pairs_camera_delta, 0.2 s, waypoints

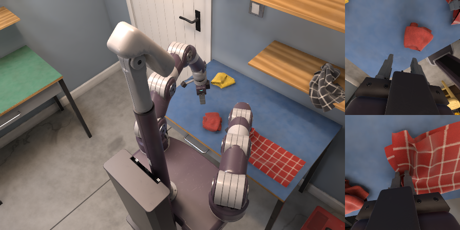R 368 120 1554, 14 65 74, 69 47 -55, 13. L 162 -91 1564, 16 64 75, -1 76 -65, 50. Base. Camera 2066, -9 -64 -76

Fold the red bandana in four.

R: position x=+0 y=-3 z=-5 rotation rx=-0.1 ry=+0.1 rz=-0.1 grip=-6 | L: position x=+0 y=+0 z=+0 | base forward=+0 left=+0 turn_left=+0.0
